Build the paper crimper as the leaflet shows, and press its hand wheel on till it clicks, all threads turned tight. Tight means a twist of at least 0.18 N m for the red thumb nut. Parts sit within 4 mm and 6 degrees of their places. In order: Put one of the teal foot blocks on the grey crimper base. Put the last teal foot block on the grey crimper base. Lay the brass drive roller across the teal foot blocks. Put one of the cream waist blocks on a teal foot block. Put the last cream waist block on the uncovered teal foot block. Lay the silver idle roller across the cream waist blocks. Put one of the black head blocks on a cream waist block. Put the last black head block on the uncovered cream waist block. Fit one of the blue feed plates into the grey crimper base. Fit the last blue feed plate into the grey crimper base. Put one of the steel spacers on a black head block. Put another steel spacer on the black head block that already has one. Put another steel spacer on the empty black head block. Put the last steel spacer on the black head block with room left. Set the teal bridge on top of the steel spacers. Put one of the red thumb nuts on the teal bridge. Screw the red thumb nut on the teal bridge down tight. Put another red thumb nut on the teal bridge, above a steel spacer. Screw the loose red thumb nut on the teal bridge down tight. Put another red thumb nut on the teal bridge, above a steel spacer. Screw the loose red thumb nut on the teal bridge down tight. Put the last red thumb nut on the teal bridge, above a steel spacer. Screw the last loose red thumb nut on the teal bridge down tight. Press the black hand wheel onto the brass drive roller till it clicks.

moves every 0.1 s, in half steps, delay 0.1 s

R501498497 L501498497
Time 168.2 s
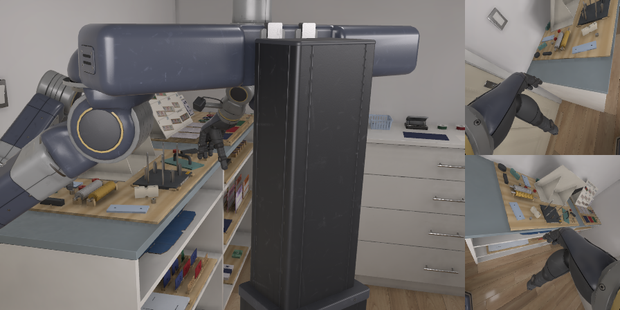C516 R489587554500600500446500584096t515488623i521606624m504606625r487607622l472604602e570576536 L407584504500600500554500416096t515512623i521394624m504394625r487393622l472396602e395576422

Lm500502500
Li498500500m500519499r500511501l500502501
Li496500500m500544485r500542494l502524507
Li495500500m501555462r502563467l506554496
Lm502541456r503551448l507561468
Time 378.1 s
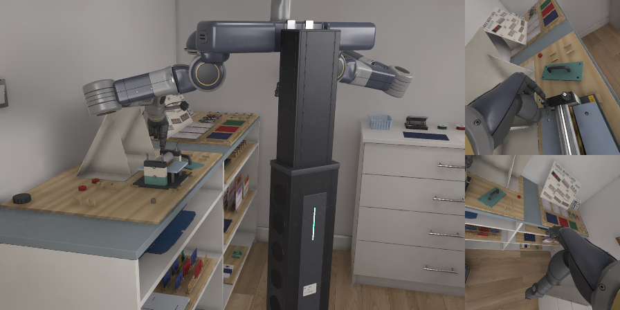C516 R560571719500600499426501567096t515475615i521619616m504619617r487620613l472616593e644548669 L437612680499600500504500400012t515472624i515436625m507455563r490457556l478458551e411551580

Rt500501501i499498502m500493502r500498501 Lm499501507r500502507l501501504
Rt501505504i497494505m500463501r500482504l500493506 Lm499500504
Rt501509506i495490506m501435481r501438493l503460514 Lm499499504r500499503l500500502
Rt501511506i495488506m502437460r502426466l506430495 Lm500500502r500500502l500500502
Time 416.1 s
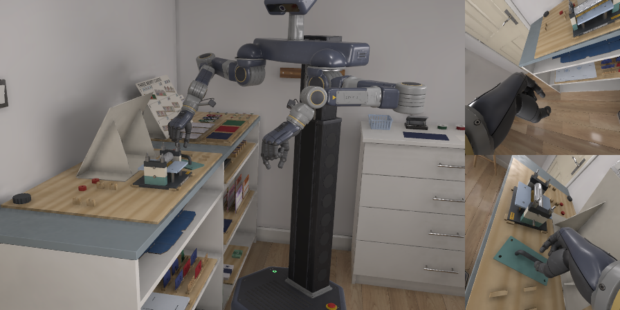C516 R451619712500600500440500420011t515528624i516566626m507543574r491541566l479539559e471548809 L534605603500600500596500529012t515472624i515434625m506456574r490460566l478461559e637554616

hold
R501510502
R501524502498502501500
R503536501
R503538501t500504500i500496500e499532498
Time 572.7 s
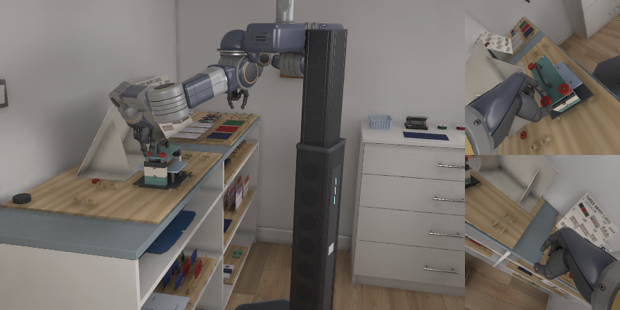C516 R506587762501600500402501520016t515525624i515569625m506543574r490540566l478539560e607556758 L429606643500600500470501405009t519470624i519437626m507455563r490459556l478459551e461550555

Li502529487
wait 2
Lt498485496i501515495
Lt500500501i500501500
Lt500501500i500499500
Lt500502499i501497500
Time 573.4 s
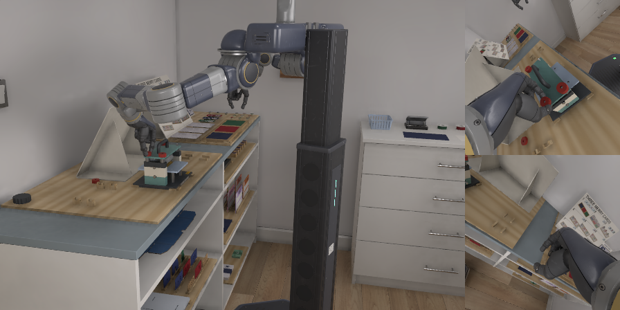C516 R506587762501600500402501520016t515525624i515569625m506543574r490540566l478539560e607556758 L429606643500600501464501407011t519471624i516436625m507455563r490457556l478458551e459550556

Lt499503499i500497500
Li500498500
L502498499
Lt499501500m500501503r500502502l500501501
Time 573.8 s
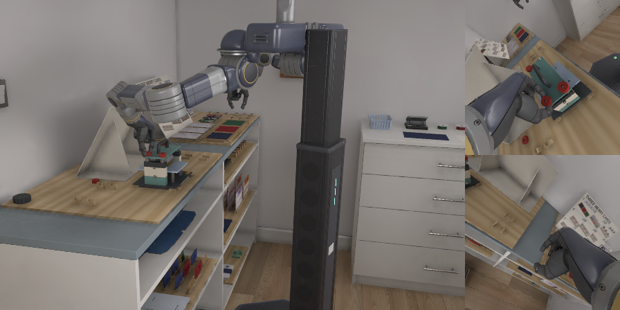C516 R506587762501600500402501520016t515525624i515569625m506543574r490540566l478539560e607556758 L428606643500600501465501406016t519474624i516432626m507455563r490457556l478458551e459550556

Lt498501501m500501506r500501504l500501503
Lt497501501i499499500r500503505l501503504
Lm500500506r500501506l501501505
Lm500500506
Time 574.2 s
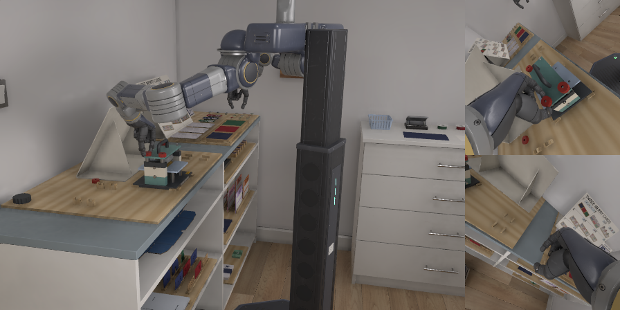C516 R506587762501600500402501520016t515525624i515569625m506543574r490540566l478539560e607556758 L428606643500600501465501406017t516476625i516431626m507456568r490460560l478461554e459550556

Lr500500504l500500503
L502494499
L499488498499498498500r500500502l500500502
L496468499499488498500
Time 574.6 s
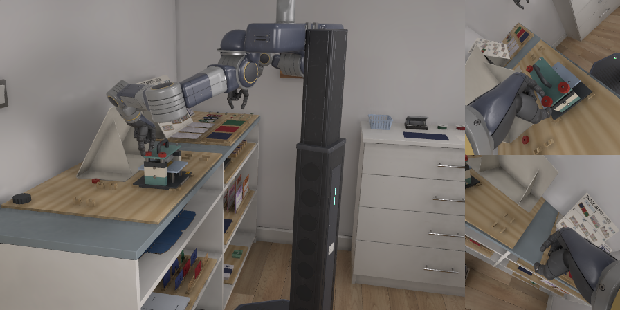C516 R506587762501600500402501520016t515525624i515569625m506543574r490540566l478539560e607556758 L428606643500600501465501406017t516476625i515431626m507456574r491460565l479461558e459550556

L492440500499476496500
L486412502500462494500e505448488
L480392502501450489500e508430485
Re498502501 L474382504501442489500e509422489
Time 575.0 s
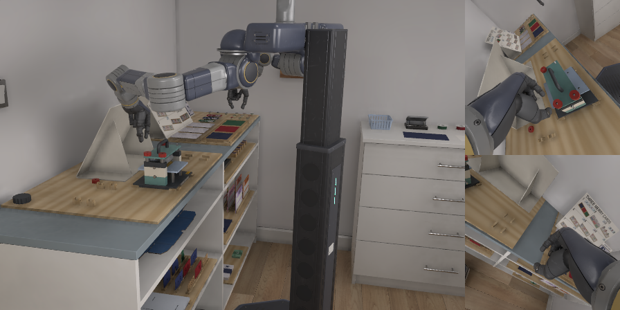C516 R506587762501600500402501520016t515525624i515569625m506543574r490540566l478539560e607556758 L426594643503600500482501402017t516476625i515431626m507456574r490460565l478461559e460543554

L474380504501440489500e511418495
L466390504501440489500e509420501
L452412507503440489500e502426512
L428442512503438489500t500503500i500497500e482458522
